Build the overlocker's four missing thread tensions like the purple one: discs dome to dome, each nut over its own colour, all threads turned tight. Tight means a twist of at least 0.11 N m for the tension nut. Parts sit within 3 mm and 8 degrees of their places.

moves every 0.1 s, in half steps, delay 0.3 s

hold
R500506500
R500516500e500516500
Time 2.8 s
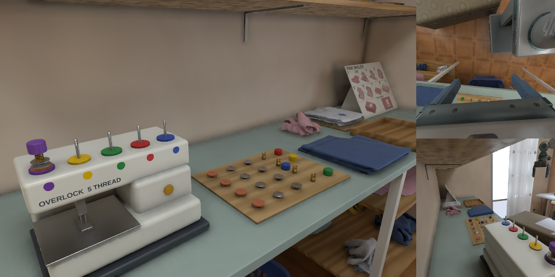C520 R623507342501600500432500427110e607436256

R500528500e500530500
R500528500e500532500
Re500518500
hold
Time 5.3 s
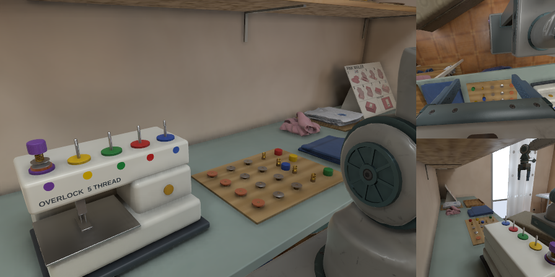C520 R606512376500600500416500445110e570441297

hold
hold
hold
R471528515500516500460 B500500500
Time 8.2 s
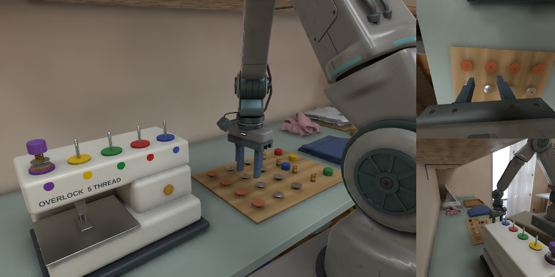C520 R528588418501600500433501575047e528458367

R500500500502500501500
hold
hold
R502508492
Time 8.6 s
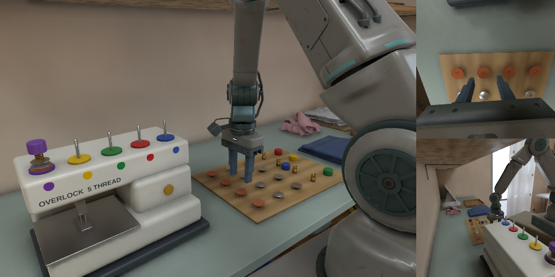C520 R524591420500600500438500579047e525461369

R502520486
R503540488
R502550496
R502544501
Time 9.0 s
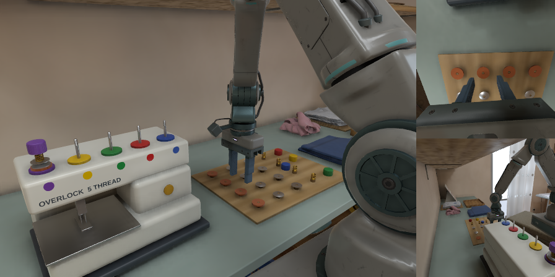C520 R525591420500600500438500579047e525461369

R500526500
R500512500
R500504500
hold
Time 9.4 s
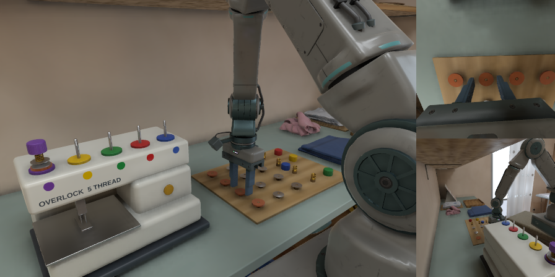C520 R525601419500600500438500579047e524466375

R500498500500500500477
hold
hold
hold
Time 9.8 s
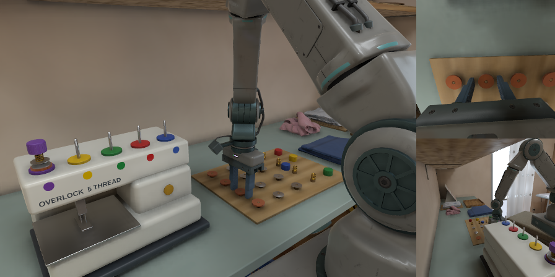C520 R525602418500600500438500579045e524466376

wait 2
R500490500
R500478500
R495460497
R488442492
R477420487
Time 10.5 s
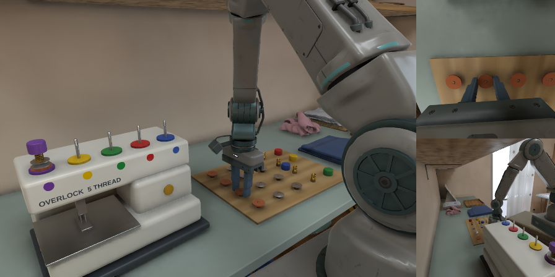C520 R525601419500600500438500579032e524466375

R466404482
R457398478
R454398476
R453400474
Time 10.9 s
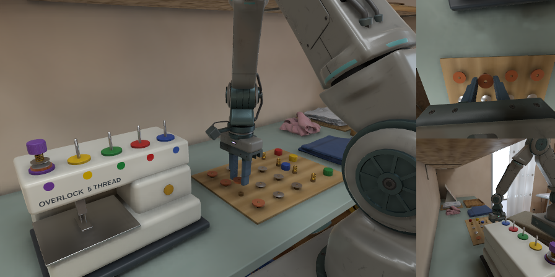C520 R523590417500600500438499579032e524459367

R450400475
R448402474
R447404471
R445406470
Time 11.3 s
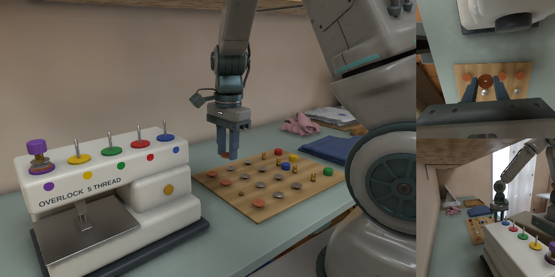C520 R512567412500600500438499579032e528448347

R442408469
R436414466
R431422459
R421442452
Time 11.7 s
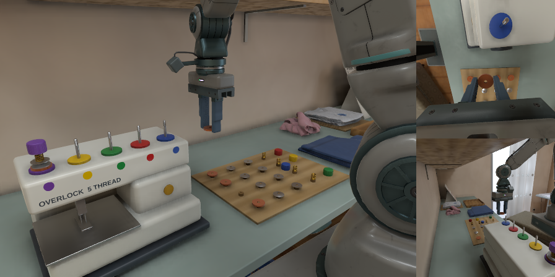C520 R501547407500600501439499579032e533443336

R412462446498500499500
R406480441
R404488440
R403494438
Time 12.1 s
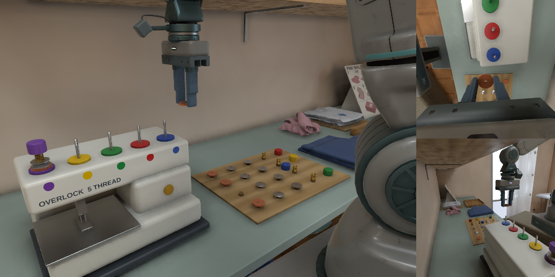C520 R489534399500600501439499579032e535442332

R403496438
R403498438e454514485
R406498441
R417498446
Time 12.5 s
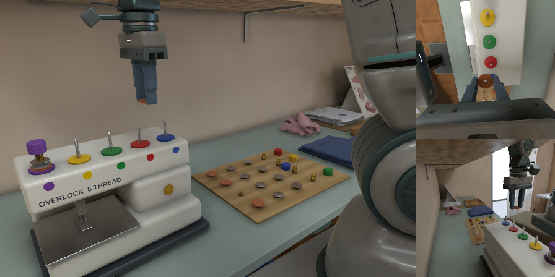C520 R470531388500600500439500579032e530443330

R430498457
R449498468
R466500478
R484500488
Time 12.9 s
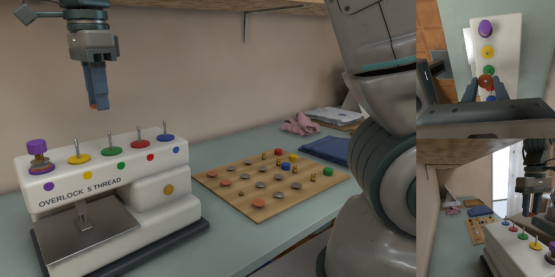C520 R451530376501600500439500579032e520446327

hold
hold
hold
R497534503
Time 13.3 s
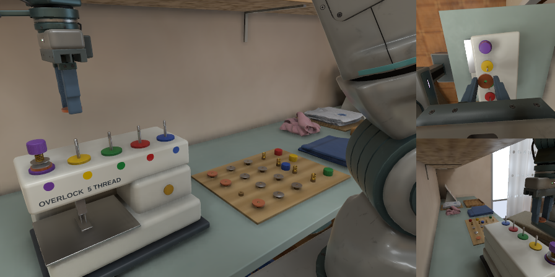C520 R443530370500600500439500579032e516448326

R493564506
R494570504
R497548503
R502530501
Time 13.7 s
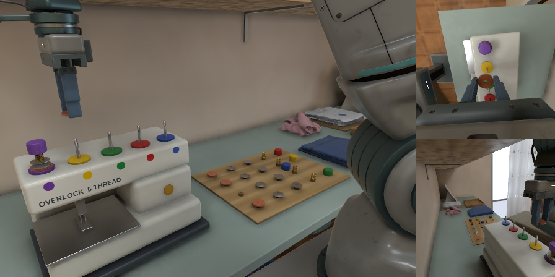C520 R443534371500600500439500579032e515448327

R502524501
R500514500
hold
hold
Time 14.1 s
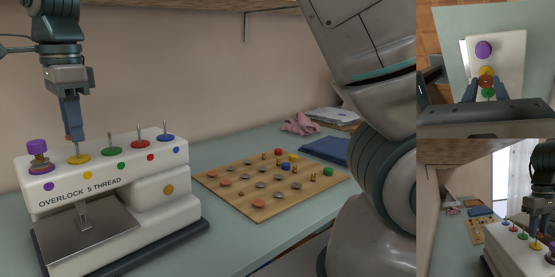C520 R442544371500600500439500579032e511451328

hold
R500500500
R500514500
R501540503
R501550503
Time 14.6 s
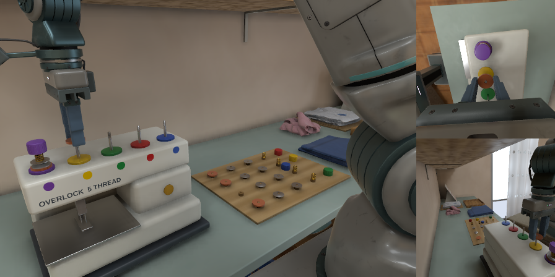C520 R442545371500600500439500579032e510451328

R499540502
R500518500
hold
hold
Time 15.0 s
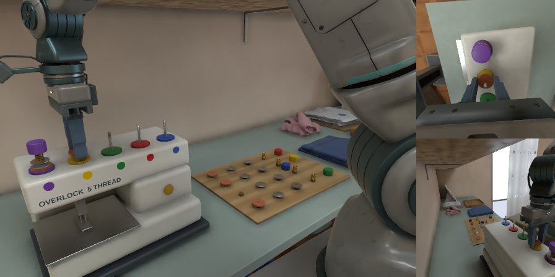C520 R442552371500600500439500579032e508452329

hold
R500500500500500500511
hold
hold
R500500500
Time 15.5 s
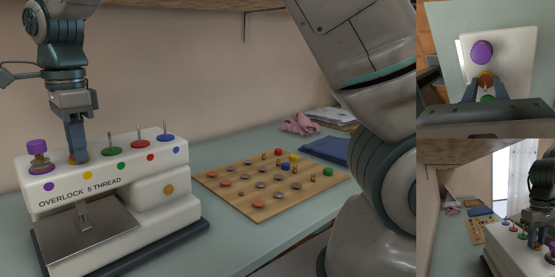C520 R442553371500600500439500579034e507453329

R500492500
R500478500
R500454500
R502434501
R519426511
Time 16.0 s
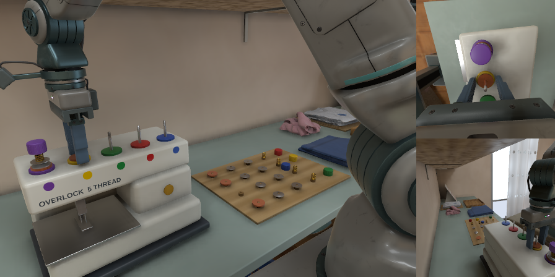C520 R442553371500600500439500579043e507453329

R548430529
R578446547
R593466556
R599482561
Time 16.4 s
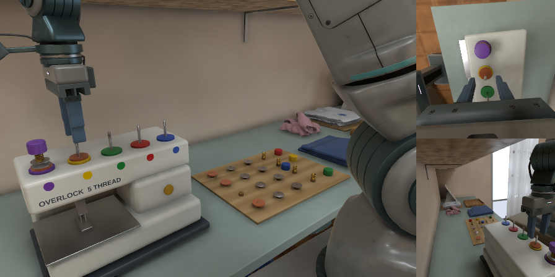C520 R443541372500600500439500579043e512450328

R601490562
R600494559
R600496559
R599504561
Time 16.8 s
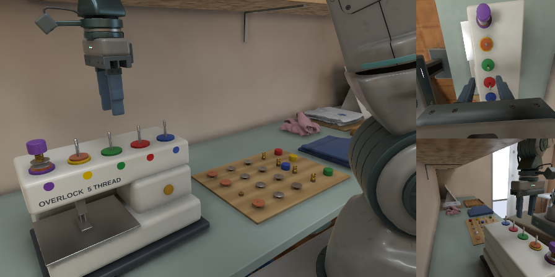C520 R460533382500600500439500579043e524445329

R599512561
R595528557
R588548552
R581566548
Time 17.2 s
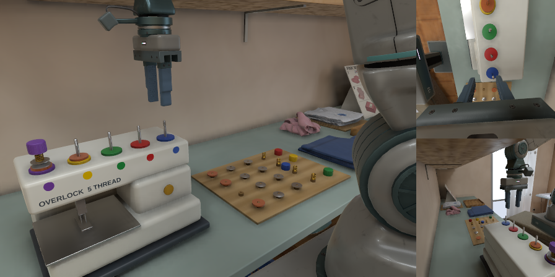C520 R481532394500600500439500579043e533442331

R574578545
R571582542
R569584541
R569586541
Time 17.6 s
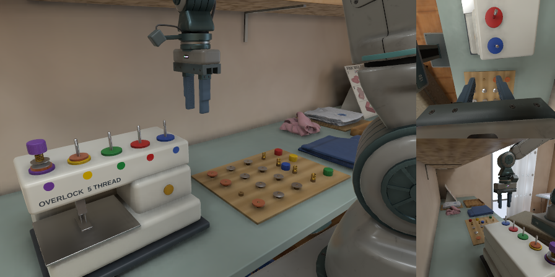C520 R499541405500600500438500579043e534443335

R569586541e475528559
R569586541502500501500
R567586540
R568586538
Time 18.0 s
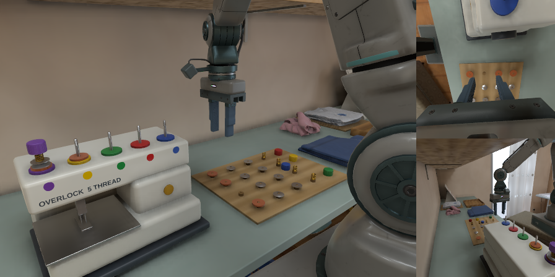C520 R513558413500600499438501579043e530446345

R567586540
R562580537
R556572532
R544554525
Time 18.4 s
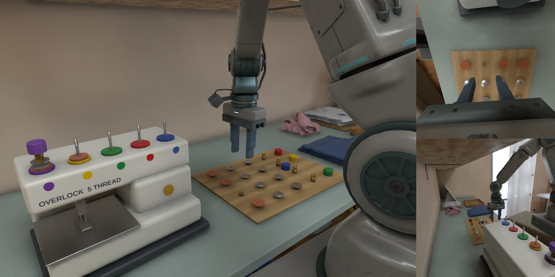C520 R527576421500600500438500579043e528454360

R529538518
R516522512
hold
hold
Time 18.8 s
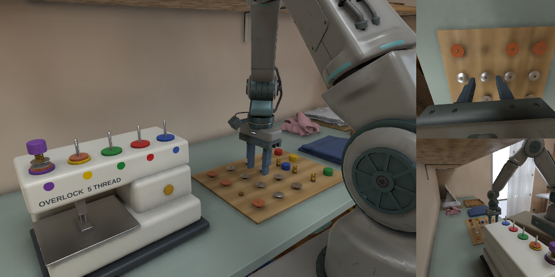C520 R538590428500600500438500579043e530462374

hold
hold
R501526498
R501548498
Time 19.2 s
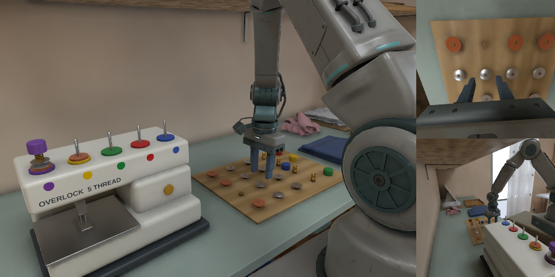C520 R540593429500600500438500579043e531464377

R501548498
R498528499
R500510500
R500504500
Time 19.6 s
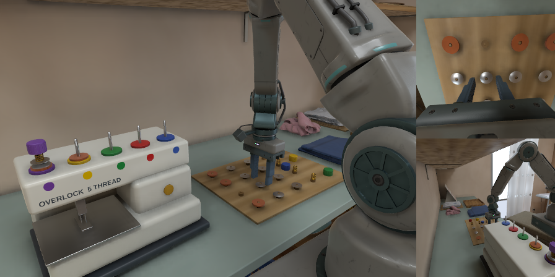C520 R540600429500600500438500579043e531468381

hold
R498500499500500500477
hold
R500500500
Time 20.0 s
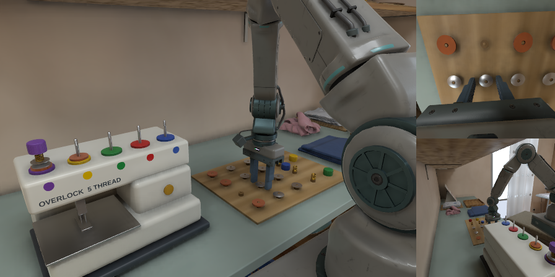C520 R540602429500600500438500579043e531469382

hold
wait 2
R500490500
R498478499
R493460497
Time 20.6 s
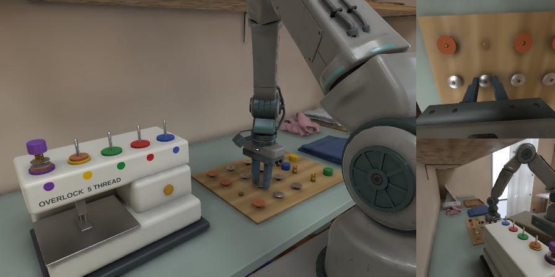C520 R540602429500600500438500579029e531469382

R484442491
R467424480
R452414471
R441410466
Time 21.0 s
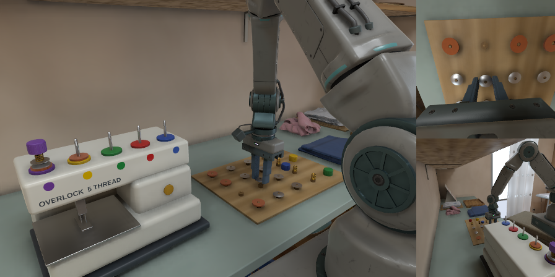C520 R539594428500600500438500579029e530464377

R437412464
R436414462
R434416461
R432416462
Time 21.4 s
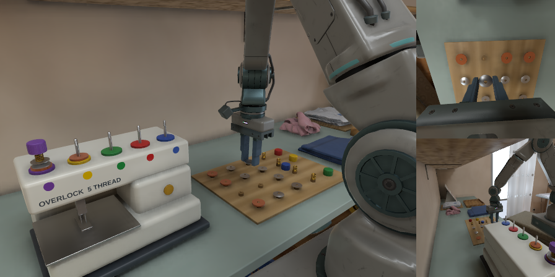C520 R530579423500600500438500579029e528457365

R432416462
R433416463
R434418461
R432418462
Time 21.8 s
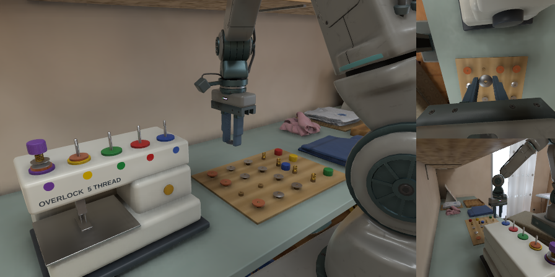C520 R514560414500600500439500579029e529447346

R429422458
R425426457
R422434453
R415452450
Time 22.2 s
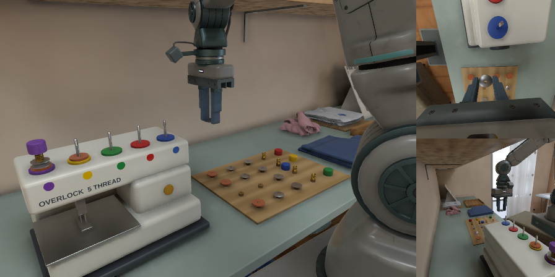C520 R502545408500600501439499579029e533444338

R409470445498500499500
R403486442
R402494440
R402500440
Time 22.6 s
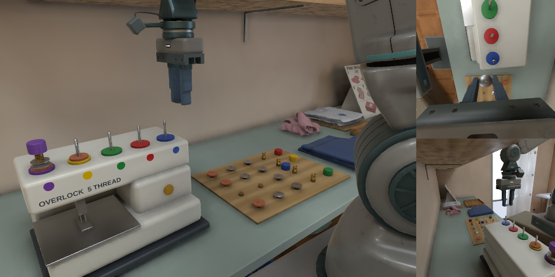C520 R484533397500600500439500579029e533442331

R402502440
R404502440
R406502441
R416502448
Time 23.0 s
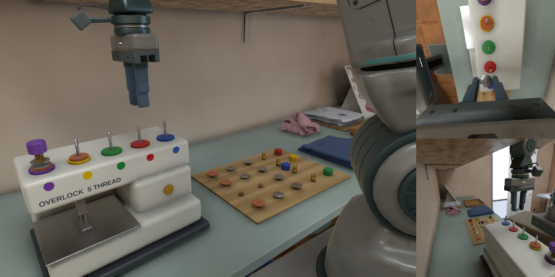C520 R464532385501600500439500579029e526444329

R428504456
R448502469e466514489
R465500480
R483500490
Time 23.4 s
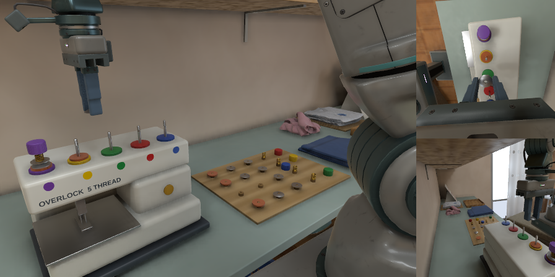C520 R448532375501600500439500579029e519447328

hold
hold
hold
hold
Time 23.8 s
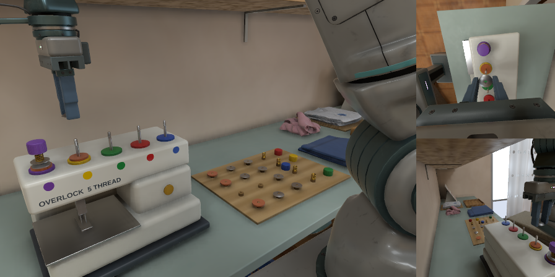C520 R442533371500600500439500579029e513449326

R500524500
R500546500
R500554500
R500540500
R502530501
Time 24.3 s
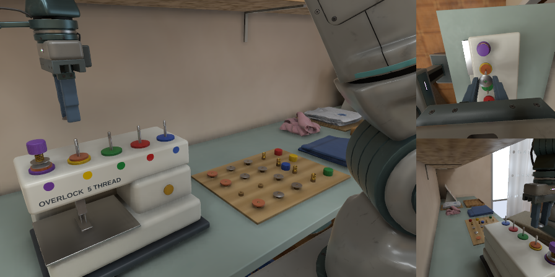C520 R442536371500600500439500579029e513449326

R502524501
hold
R500504500
hold
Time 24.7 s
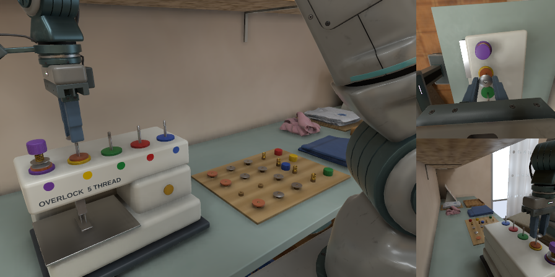C520 R442544371500600500439500579029e510451327

R500500500
hold
R502512501
R502532501
R500542500
R500532500
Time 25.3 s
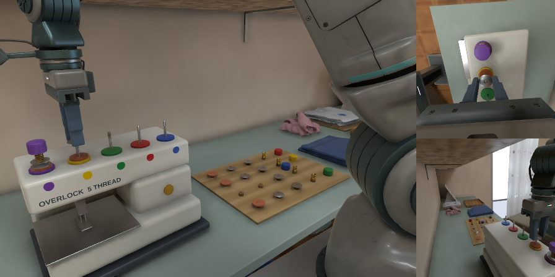C520 R442545371500600500439500579029e510451327

R500516500
hold
hold
R500500500500500500511
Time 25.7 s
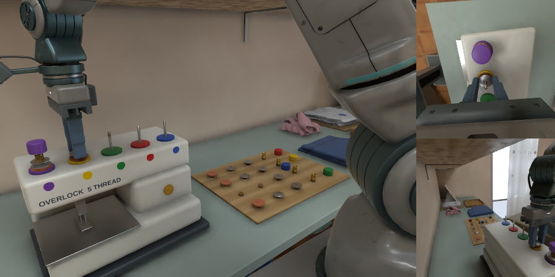C520 R442551371500600500439500579029e507453328

hold
hold
hold
R500496500
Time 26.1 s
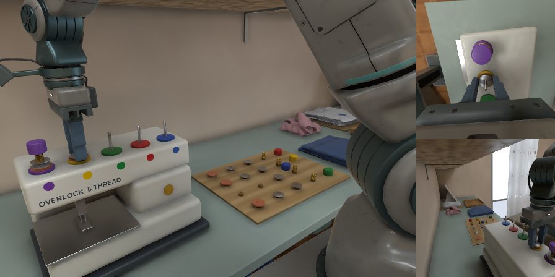C520 R442552371500600500439500579040e507453328

R500484500
R502468501
R504444502
R510430507500500500503
R536430521
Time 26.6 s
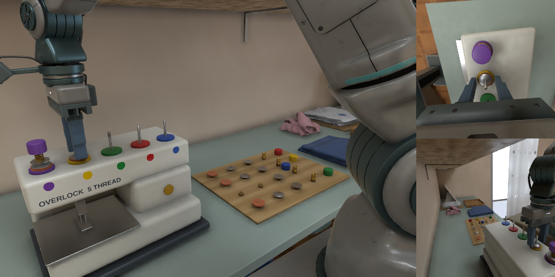C520 R442549371500600500439500579040e509452328

R569442541
R593460556
R599476559
R600490559
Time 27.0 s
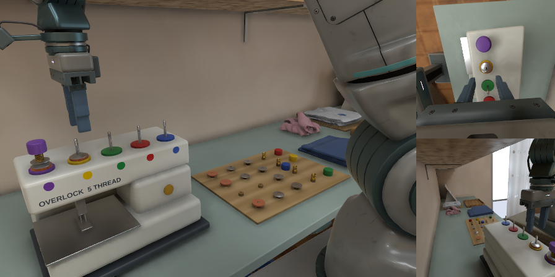C520 R446537374500600500439500579043e514449327

R600494559
R601498562
R601500562
R599510561
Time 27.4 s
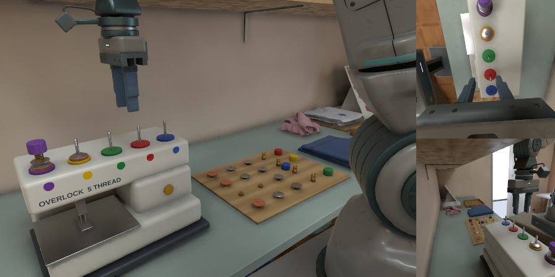C520 R469532387500600500439500579043e528443329

R599522559
R593540556
R588554554
R584564552
